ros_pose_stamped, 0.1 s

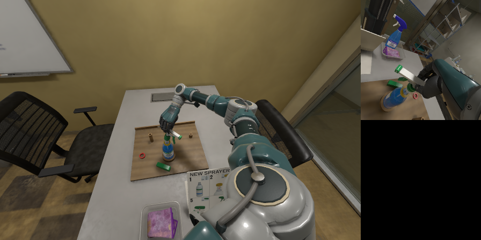R 498 -287 312, -3 26 -97, -34 91 25, 13, tips 15 32 124, 20 60 125, 5 60 126, -12 59 121, -28 56 109. Base. Head -39 47. Camera 116 -56 872, 53 -43 -73, -63 -78 0
pose: {position: {x: 0.4976, y: -0.2873, z: 0.3125}, orientation: {x: -0.172, y: 0.976, z: 0.131, w: 0.006}}
gripper: {position: 0.0129}
thumb: {thumb_x: 0.0150, thumb_y: 0.0319, thumb_z: 0.1240}
index: {index_x: 0.0202, index_y: 0.0600, index_z: 0.1253}
middle: {middle_x: 0.0045, middle_y: 0.0597, middle_z: 0.1255}
ring: {ring_x: -0.0122, ring_y: 0.0588, ring_z: 0.1212}
little: {little_x: -0.0279, little_y: 0.0558, little_z: 0.1089}
base: {forward: 0.0000, left: 0.0000, turn_left: 0.000}
head: {pan: -0.682, tilt: 0.818}

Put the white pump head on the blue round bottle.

pose: {position: {x: 0.4963, y: -0.2867, z: 0.3094}, orientation: {x: -0.174, y: 0.979, z: 0.110, w: 0.013}}
gripper: {position: 0.0000}
thumb: {thumb_x: 0.0149, thumb_y: 0.0632, thumb_z: 0.1108}
index: {index_x: 0.0198, index_y: 0.0398, index_z: 0.1166}
middle: {middle_x: 0.0049, middle_y: 0.0503, middle_z: 0.1212}
ring: {ring_x: -0.0115, ring_y: 0.0531, ring_z: 0.1187}
base: {forward: 0.0001, left: 0.0000, turn_left: 0.000}
